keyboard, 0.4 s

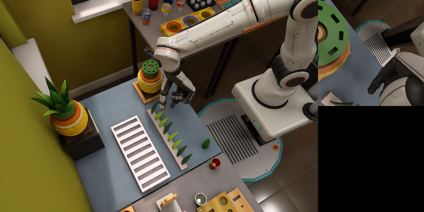R 71 883 488, -26 83 -49, 75 50 44, 22, tips 21 36 177, 22 97 178, 9 62 105, -14 57 94, -30 56 84. Base. Camera 982, 3 88 48, 100 -4 0

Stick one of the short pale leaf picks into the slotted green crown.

> d1 f8 s2 k1 e5 j1 x1
